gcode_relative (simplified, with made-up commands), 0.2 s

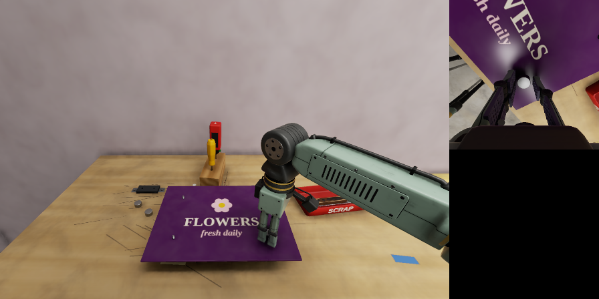R 600 -121 87, 0 0 -100, 84 -54 0, 33. Base. Camera 247 -1 513, 88 -1 -48, -1 -100 0

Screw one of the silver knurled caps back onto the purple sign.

G91 G1 X1.4 Y-1.0 Z-0.1
